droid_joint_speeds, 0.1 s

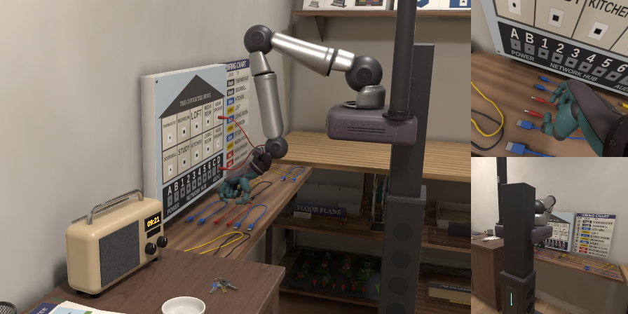R joints -8 74 12 118 0 -53 18, 433 188 59, 3 39 -92, 100 -7 0, 12, tips 17 28 107, 17 66 108, 7 43 74, -10 40 66, -21 39 60. Torso joints 865. Base. Camera -117 1757 624, 32 -92 -24, -94 -33 1

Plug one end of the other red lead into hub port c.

[0.01, 0.01, -0.01, 0.00, -0.02, -0.01, 0.00, 0.87, 0.000, 0.000, 0.000, 0.000, 0.000, 0.000, 0.000, 0.000, 0.000, 0.000, 0.000, 0.000, 0.000, 0.000, 0.000, 0.000, 0.000, 0.000, 0.00]
